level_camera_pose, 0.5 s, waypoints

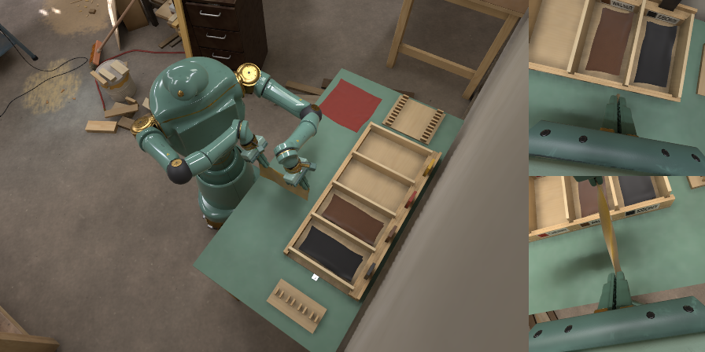R -126 1387 766, 40 87 -28, -57 0 -82, 2. L 38 1388 656, 35 91 -24, -57 0 -82, 2. Base. Camera 2396, -8 89 45, 100 9 0
R469847441540587472443500418002 L509847414535591476443500418002 B500500500

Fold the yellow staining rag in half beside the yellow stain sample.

R469847441540587472443500418001 L509847414535591476443500418000 B500514501
